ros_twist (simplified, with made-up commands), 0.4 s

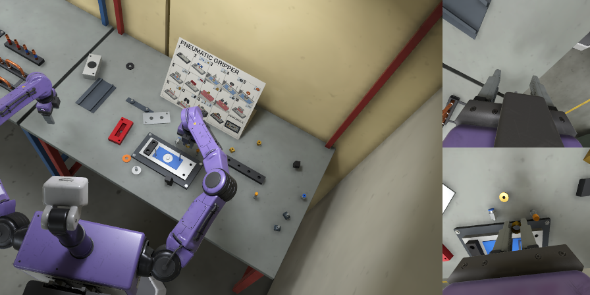R 607 -215 72, 0 0 -100, -27 -96 0, 21. L 600 360 83, 0 0 -100, -99 -11 0, 65. Base. Camera -160 -290 1547, 47 -4 -88, 17 -98 13

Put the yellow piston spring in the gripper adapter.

right_twist: {linear: {x: -0.043, y: 0.042, z: 0.091}, angular: {x: 0.00, y: 0.00, z: -1.04}}
right_gripper: {position: 0.000}
left_twist: {linear: {x: 0.000, y: 0.000, z: 0.000}, angular: {x: 0.00, y: 0.00, z: 0.00}}
left_gripper: {position: 0.065}
cmd_vel: {linear: {x: 0.000, y: 0.000}, angular: {z: 0.000}}
